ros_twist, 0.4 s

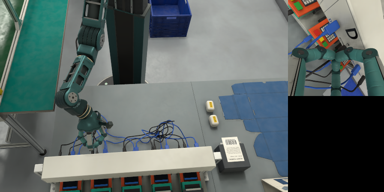R 635 162 170, 56 28 -78, 74 -60 31, 1, tips 0 -10 138, 5 3 134, -9 5 138. Base. Camera 868 428 1086, -50 -15 -85, -35 94 4

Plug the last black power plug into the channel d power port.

twist: {linear: {x: 0.013, y: 0.004, z: 0.002}, angular: {x: 0.00, y: 0.00, z: 0.00}}
gripper: {position: 0.000}
thumb: {thumb_x: 0.000, thumb_y: 0.000, thumb_z: 0.000}
index: {index_x: 0.000, index_y: 0.000, index_z: 0.000}
middle: {middle_x: 0.000, middle_y: 0.000, middle_z: 0.000}
cmd_vel: {linear: {x: 0.000, y: 0.000}, angular: {z: 0.000}}
